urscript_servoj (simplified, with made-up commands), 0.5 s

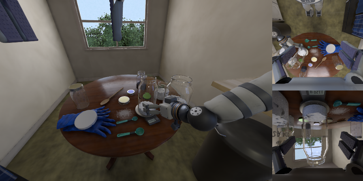R joints 145 42 27 138 3 51 -54, 462 -157 154, 86 27 -44, -29 96 3, 120. L joints 169 13 70 72 -28 -110 58, 275 62 450, 0 0 -100, 0 100 0, 120. Torso joints 428. Camera 110 -12 458, 85 -11 -52, -13 -99 0
right: servoj([2.5331, 0.7392, 0.4636, 2.4109, 0.0479, 0.8948, -0.9352])
right: rq_move(0)
left: servoj([2.9515, 0.2353, 1.2200, 1.2573, -0.4811, -1.9209, 1.0133])
left: rq_move(0)
set_torso([0.428])

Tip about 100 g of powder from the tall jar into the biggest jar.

right: servoj([2.3593, 0.7994, 0.5008, 2.4361, -0.2956, 1.1993, -0.8863])
left: servoj([2.9553, 0.2344, 1.2214, 1.2554, -0.4800, -1.9237, 1.0141])
